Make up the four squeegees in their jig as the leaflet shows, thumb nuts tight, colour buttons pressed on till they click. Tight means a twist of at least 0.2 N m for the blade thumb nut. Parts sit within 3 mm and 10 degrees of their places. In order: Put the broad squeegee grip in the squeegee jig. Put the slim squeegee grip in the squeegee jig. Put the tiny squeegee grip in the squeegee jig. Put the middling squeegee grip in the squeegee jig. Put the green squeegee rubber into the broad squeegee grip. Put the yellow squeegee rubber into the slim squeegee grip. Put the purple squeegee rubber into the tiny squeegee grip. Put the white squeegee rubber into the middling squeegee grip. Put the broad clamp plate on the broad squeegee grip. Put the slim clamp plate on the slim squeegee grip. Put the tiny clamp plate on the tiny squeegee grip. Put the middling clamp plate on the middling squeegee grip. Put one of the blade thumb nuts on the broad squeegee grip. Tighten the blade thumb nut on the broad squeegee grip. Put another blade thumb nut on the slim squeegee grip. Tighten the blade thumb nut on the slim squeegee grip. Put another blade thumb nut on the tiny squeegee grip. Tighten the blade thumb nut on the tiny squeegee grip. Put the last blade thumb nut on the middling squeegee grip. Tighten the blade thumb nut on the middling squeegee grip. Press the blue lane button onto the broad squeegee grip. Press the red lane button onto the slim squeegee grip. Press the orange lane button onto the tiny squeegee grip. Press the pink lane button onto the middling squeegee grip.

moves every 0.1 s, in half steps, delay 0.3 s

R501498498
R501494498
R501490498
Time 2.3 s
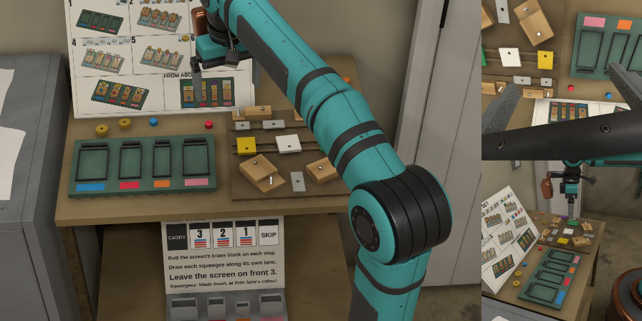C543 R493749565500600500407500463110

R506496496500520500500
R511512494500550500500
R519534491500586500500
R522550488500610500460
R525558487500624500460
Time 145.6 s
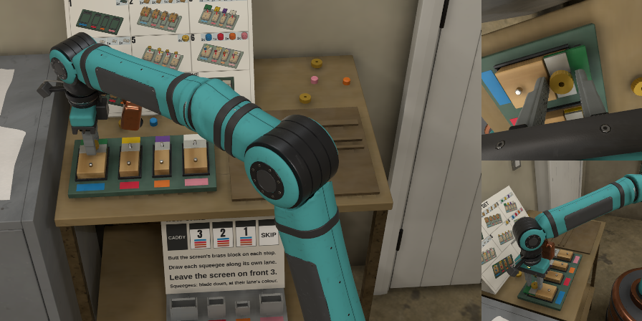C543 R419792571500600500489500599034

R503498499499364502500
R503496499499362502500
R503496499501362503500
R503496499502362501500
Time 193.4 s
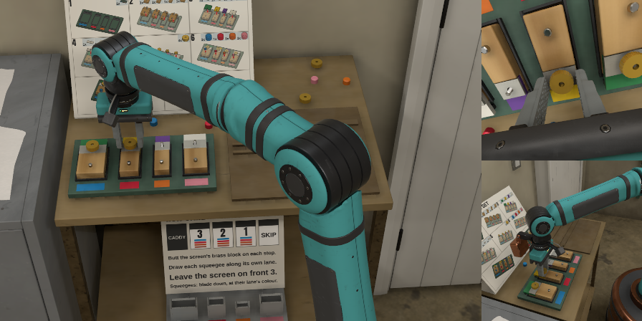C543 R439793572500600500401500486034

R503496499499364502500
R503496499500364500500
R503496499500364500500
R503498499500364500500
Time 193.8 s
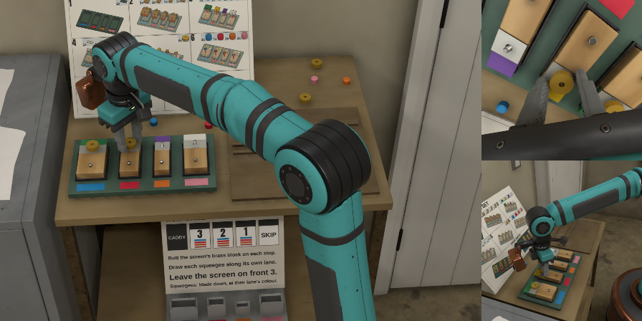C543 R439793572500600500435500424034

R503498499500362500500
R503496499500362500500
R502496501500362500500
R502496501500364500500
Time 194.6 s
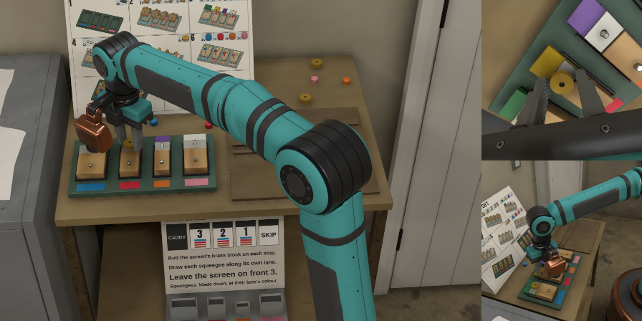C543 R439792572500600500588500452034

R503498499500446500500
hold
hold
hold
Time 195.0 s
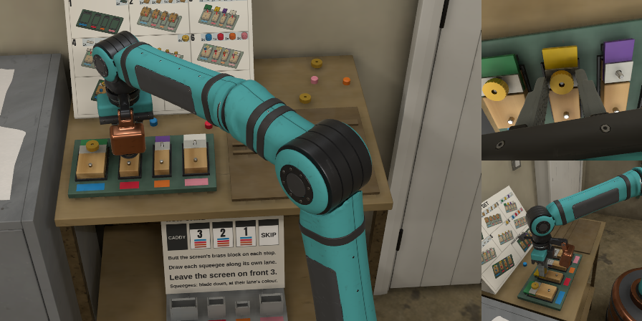C543 R439792572499600500597501522034

R503496499501500498466
hold
R503496499500500500500
hold
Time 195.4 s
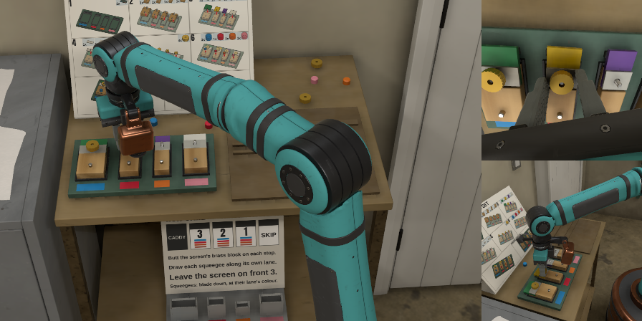C543 R439793572499600500595500532034

hold
R503496499500528500500
R503498499500574500500
R503498499500614500500
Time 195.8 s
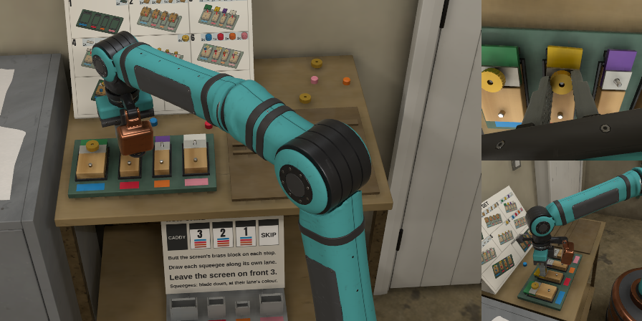C543 R439793572500600500595500533024

R503498499500632500500
R503498499500636500500
R503498499500636500500
R503498499499636502500
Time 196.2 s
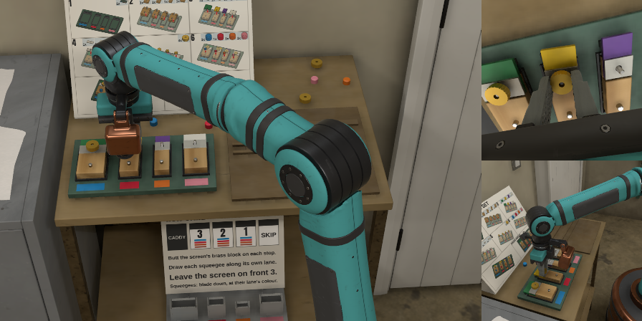C543 R439793572500600500600500498024

R503498499501636503500
R503498499502636501500
R503498499500636500500
R503498499500636500500
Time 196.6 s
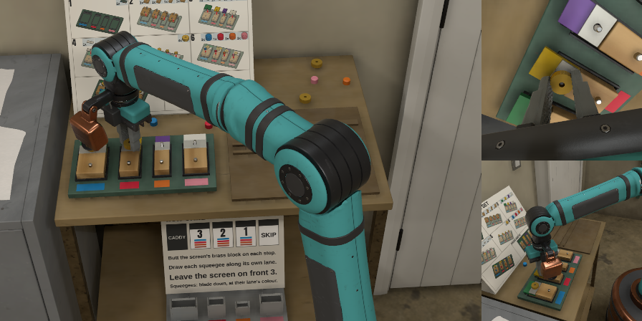C543 R439793572500600500566500425024

R503498499500636500500
R503498499502636501500
R502498501502636501500
R502498501502636501500
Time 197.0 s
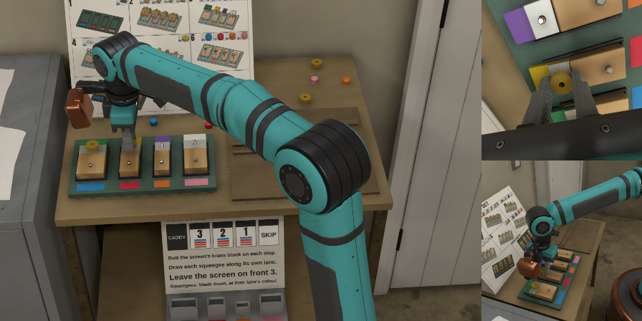C543 R439793572500600500490500401024

R502498501500636500500
R502498501500636500500
R503498499500638500500
R503498499500638500500
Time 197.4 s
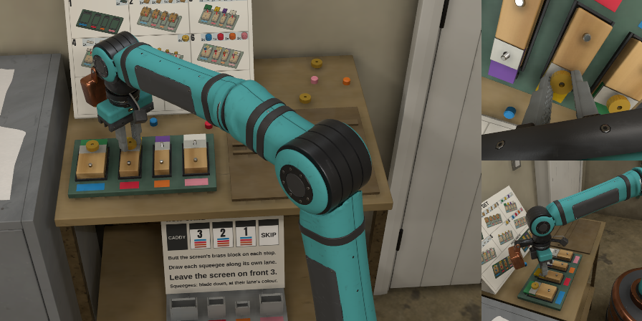C543 R439793572500600500426500433024

R503498499501636498500
R503498499500636500500
R502498501501622498500
R502498501500600500500
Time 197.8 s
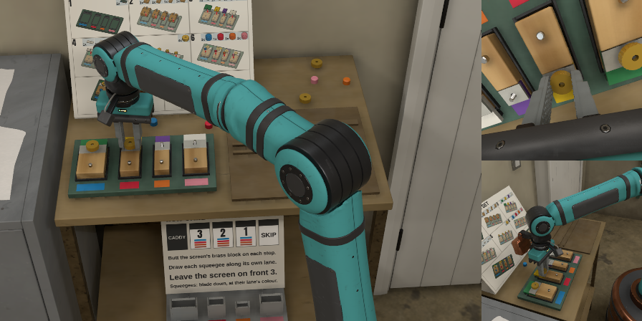C543 R439793572500600500402500520024

R502498501500576500500
R503498499500560500500
R503498499500542500500
R503498499500524500500
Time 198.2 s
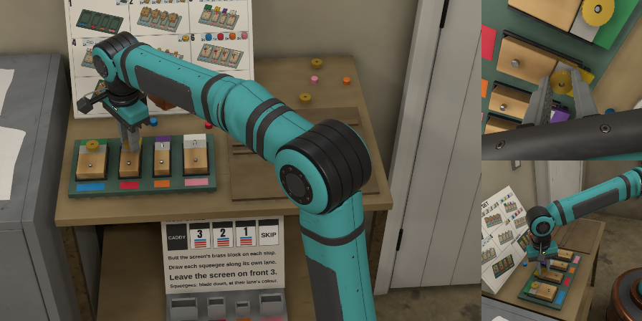C543 R439793572500600500436500577024

hold
hold
R502498501500502500514
R502498501500502500509
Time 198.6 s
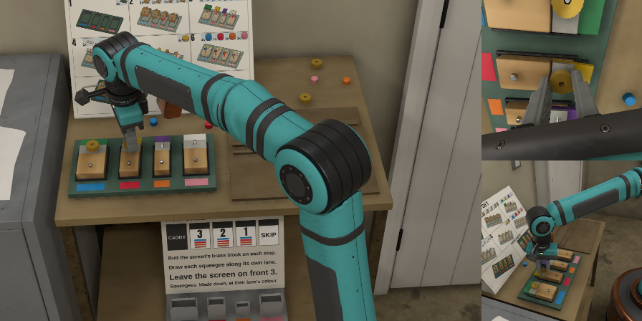C543 R439793572500600500466500594025

hold
hold
hold
hold
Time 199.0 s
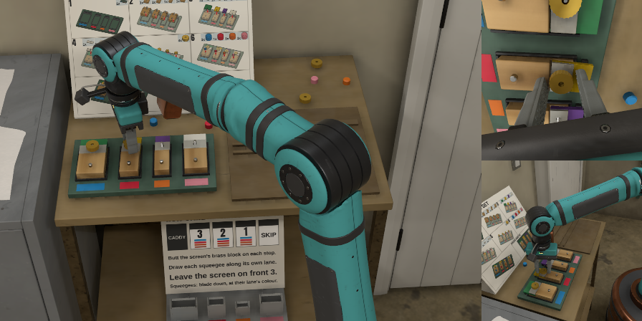C543 R439793573500600500467500594034

R501480498
R507464499
R534454506500490500500
R570456514500480500500
R610466527500466500500
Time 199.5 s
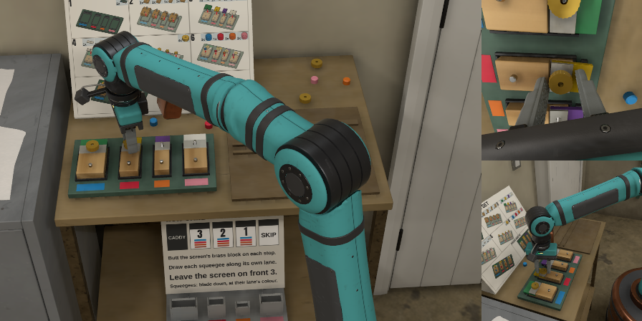C543 R439793573500600500467500594034

R634476537500458500500
R648486545500454500500
R650494552500452500500
R648498555503452499500
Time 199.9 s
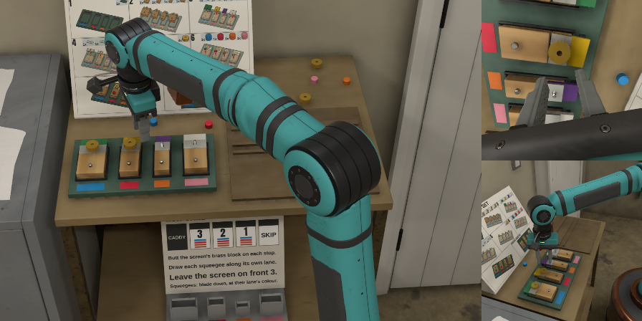C543 R448785575500600500458500591034

R648500560503452499500
R647502564503452499500
R645504567501452498500
R641508572501452498500
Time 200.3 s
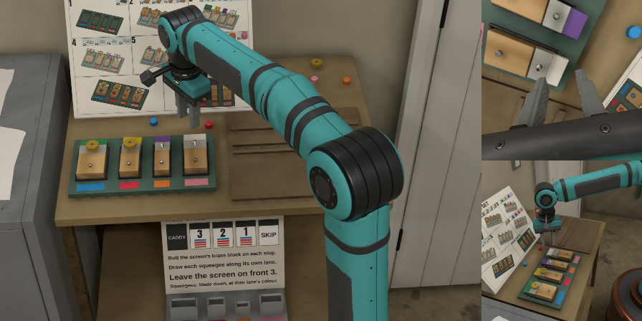C543 R474784584499600499434500575034

R638510575501452498500
R636514579501452498500
R635518582501452498500
R631522585501452498500
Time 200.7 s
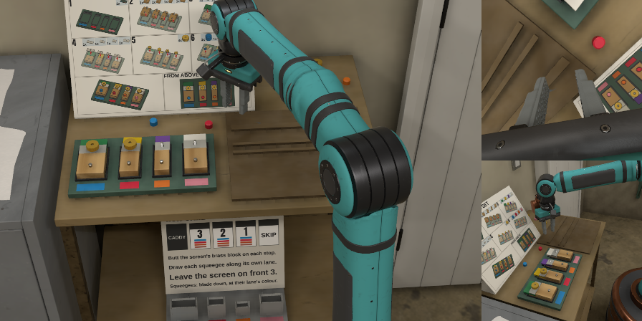C543 R496785594499600500417499556034

R624526587503454499500
R602534573503462499500
R576534558503472499500
R541526532
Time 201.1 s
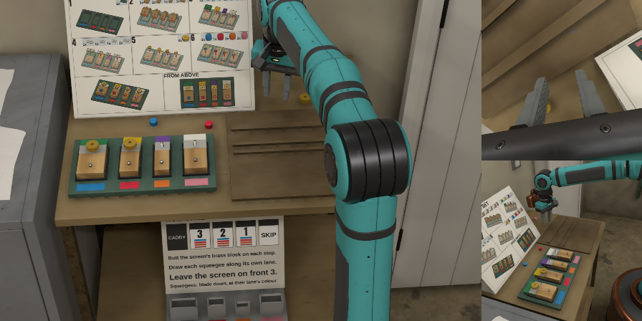C543 R519787608499600499404500530034

R518512514501494498500
hold
hold
hold
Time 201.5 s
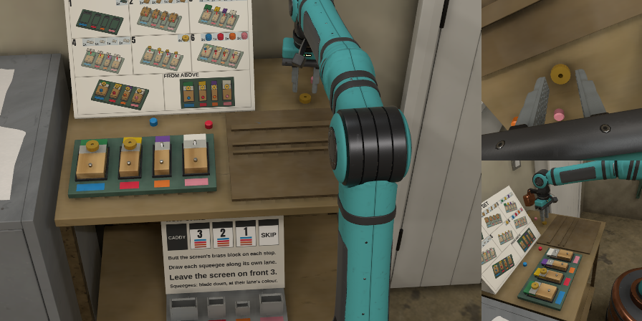C543 R537794621499600500400499507034

hold
hold
R494496498
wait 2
R499498497
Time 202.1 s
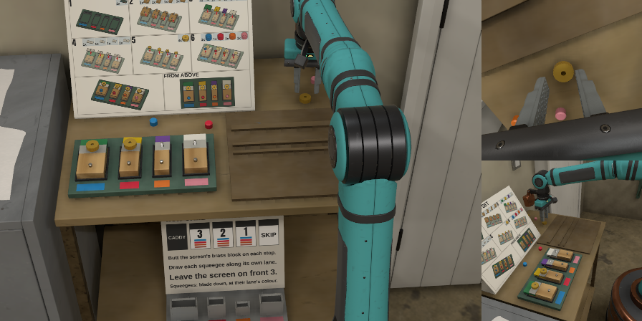C543 R537794621500600500400500507034

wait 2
R499508497
R499520497
R499530497
R499530497
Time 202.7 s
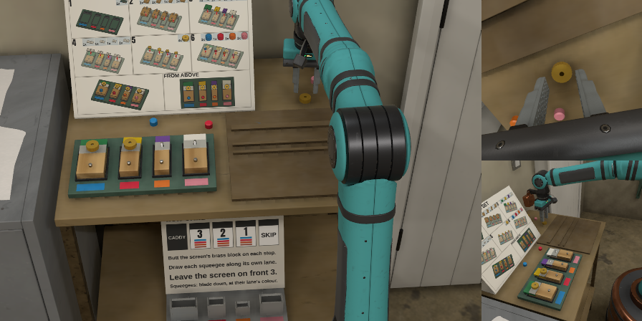C543 R537794621500600500400500507034

R499522497
R499512497
R501504498
hold
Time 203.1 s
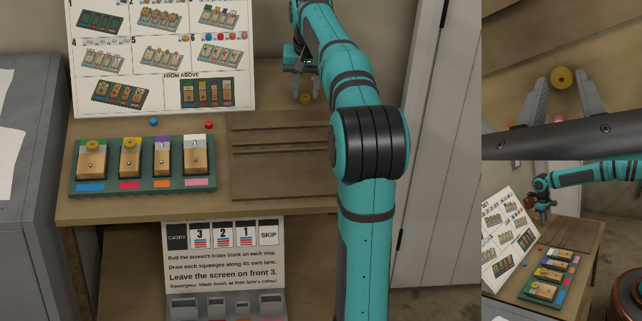C543 R537799621500600500400500507034

hold
R499498497500500500466
hold
hold
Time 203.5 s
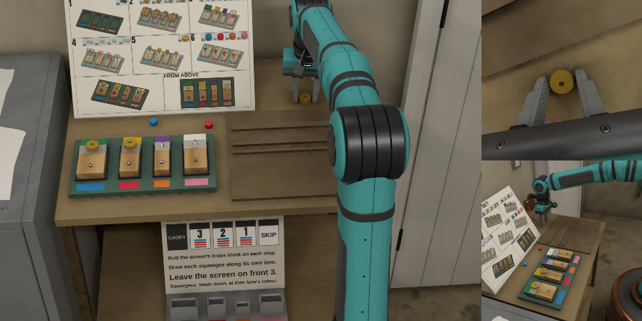C543 R537801621500600500400500507034

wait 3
R499492497
R496486494
R485472474
R470460448
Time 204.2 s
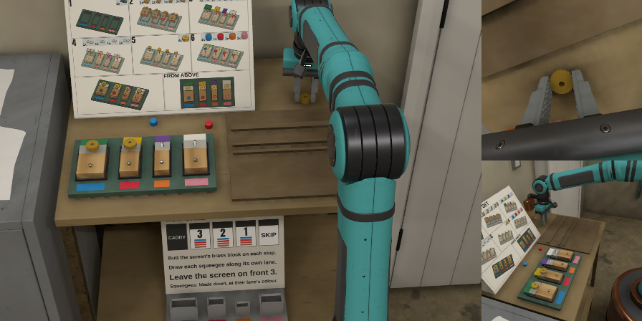C543 R537801621500600500400500507026

R444454416
R422456396
R404462388
R394466391500498500500
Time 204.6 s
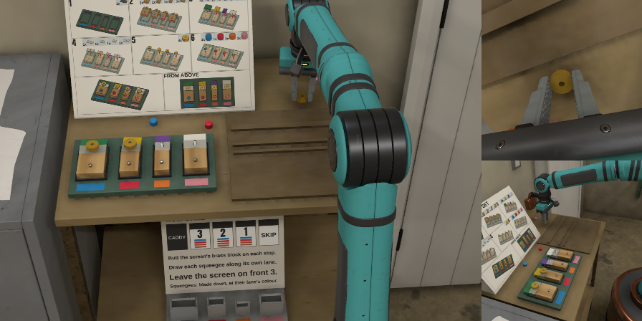C543 R534797616500600500400500507026

R386472398499484502500
R379474406499464502500
R377478416499432502500
R377480427500404500500
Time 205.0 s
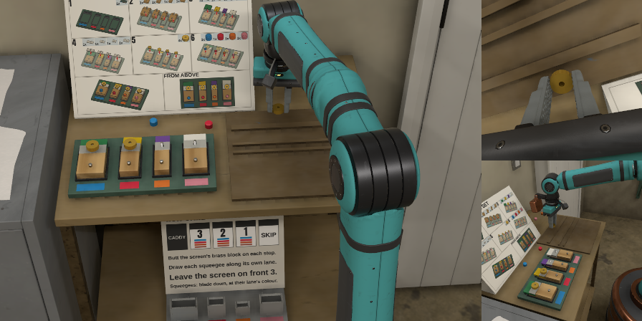C543 R517790597501600501400501506026

R387484440498384499500
R396488452497376501500
R407492463497372501500
R413494470499372502500
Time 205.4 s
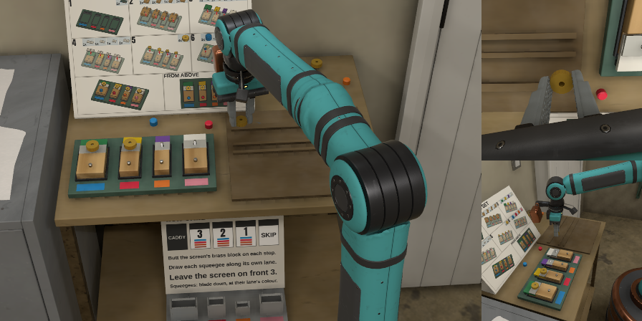C543 R496787583501600501407501464026

R418494474499372502500
R422494480499372502500
R424498485497372501500
R425500488499372502500
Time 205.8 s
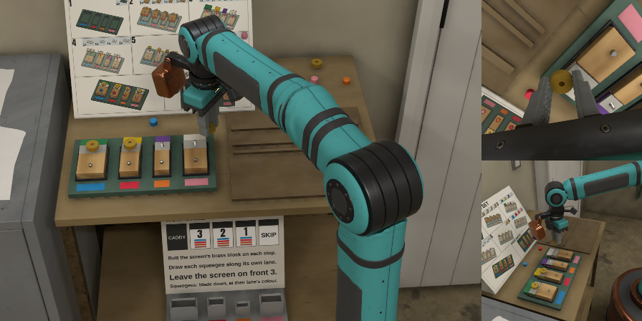C543 R482786577501600500449501414026

R426504491500374500500
R431504493500378500500
R441512495500394500500
R455518499498414499500
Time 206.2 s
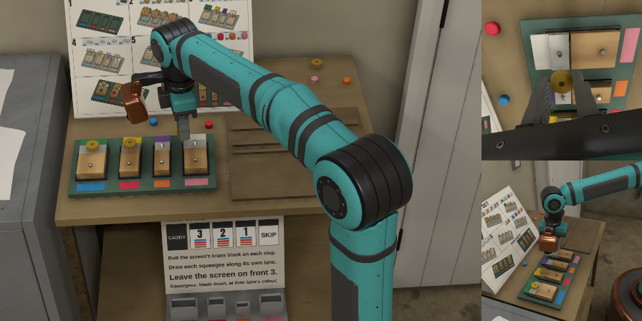C543 R468785574500600500524500403026

R474512500499448502500
R489504500
hold
hold
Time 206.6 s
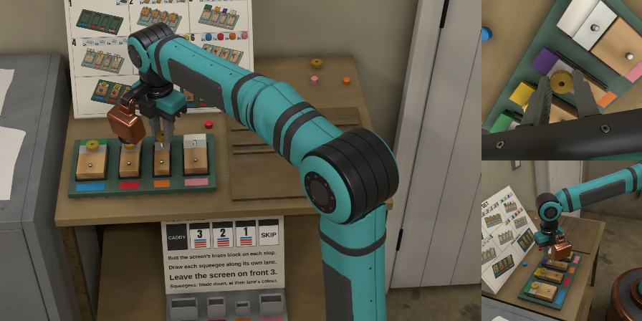C543 R457788573500600500579500439026

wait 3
R505498498
hold
hold
R503496499
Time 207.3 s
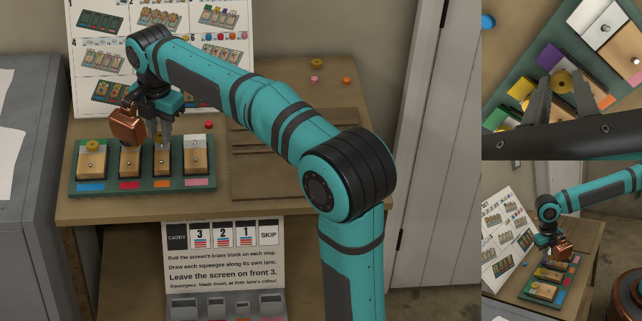C543 R455789573500600500585500448026

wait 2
R503500499
R504504500
R504508500
R504510502
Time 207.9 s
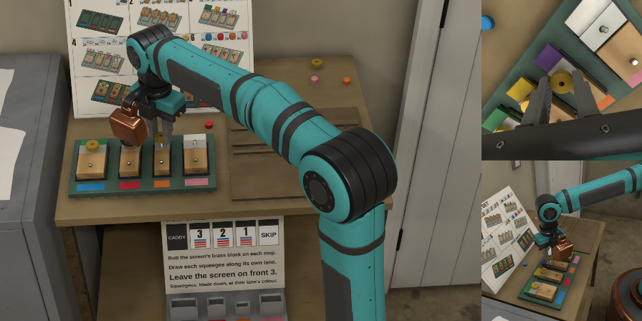C543 R456788573500600500585500447026

R503512499
R503512499
R503510499
hold
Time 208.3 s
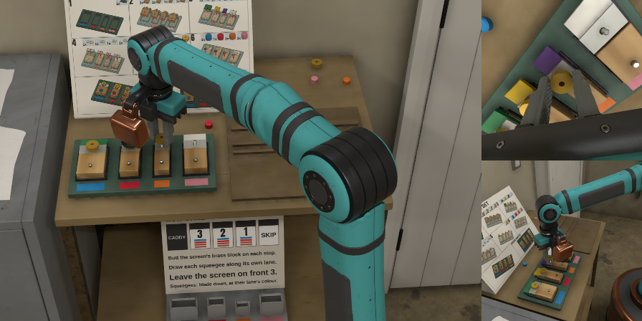C543 R456790573500600500585500447026

hold
R503502499500544500500
R503502499500590500500
R503502499500626500500
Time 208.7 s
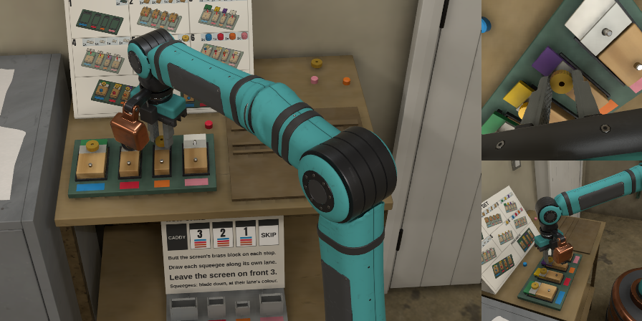C543 R456791573499600500585501448026

R503502499500632500500
R503502499500634500500
R503502499500634500500
R503502499500634500500
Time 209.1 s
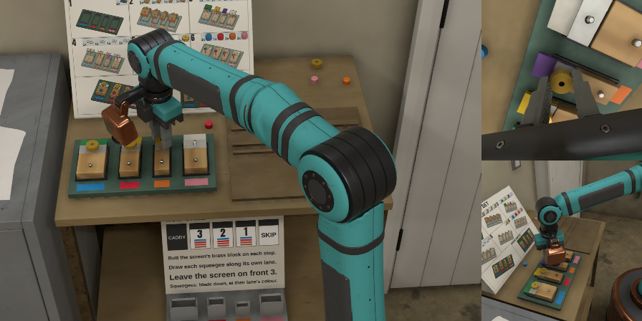C543 R456791573500600500557500418026

R503502499502634501500
R503502499502634501500
R503502499503634499500
R503500499500634500500
